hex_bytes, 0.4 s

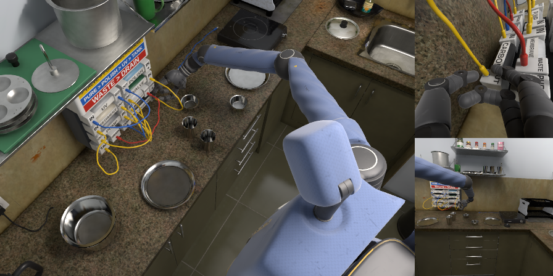R -245 1374 1161, -74 55 -40, -58 -81 -6, 0, tips 0 -22 169, 15 23 176, -15 -25 119. Base. Camera 1502, 0 83 55, 100 0 0

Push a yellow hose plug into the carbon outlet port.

800800800800800800FE28008008008007EE825800800800800800800
